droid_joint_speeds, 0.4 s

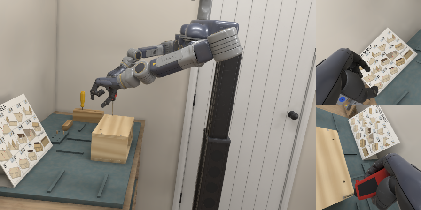R joints 70 82 -103 114 76 -40 0, 441 -171 312, 8 3 -100, 69 72 8, 27, tips -14 25 118, 19 62 124, 6 73 126, -14 68 122, -28 62 109. L joints 100 100 -115 121 47 -2 38, 433 315 373, 40 -12 -91, -86 30 -42, 22, tips 15 -21 124, 15 -73 125, 7 -43 74, -10 -40 66, -21 -39 59. Torso joints 825. Base. Camera 209 1471 678, -1 -97 -25, -99 -2 10

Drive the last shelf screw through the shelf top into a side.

[0.00, 0.00, -0.01, 0.00, 0.00, 0.00, -0.01, 0.87, 0.000, 0.000, 0.000, 0.000, 0.000, 0.000, 0.000, 0.000, 0.000, 0.000, 0.000, 0.000, 0.000, 0.000, 0.000, 0.00, 0.00, 0.00, 0.00, 0.00, 0.00, 0.00, 0.77, 0.000, 0.000, 0.000, 0.000, 0.000, 0.000, 0.000, 0.000, 0.000, 0.000, 0.000, 0.000, 0.000, 0.000, 0.000, 0.000, 0.000, 0.000, 0.000]
